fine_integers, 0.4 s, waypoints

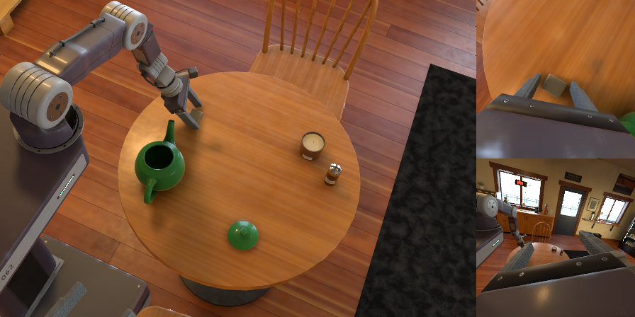R 390 -115 549, 14 99 -7, 91 -10 40, 110. L 203 601 18, 43 16 -89, 34 -94 0, 72. Camera 646 -274 1508, -15 46 -87, 91 41 6
38999,-11499,54900,-11553,-15254,-15570,11000,20341,60059,1814,-29316,-5133,-7033,7183

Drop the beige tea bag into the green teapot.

39018,-11497,54895,-11547,-15246,-15577,11000,20374,59994,2388,-29303,-5117,-6991,4201
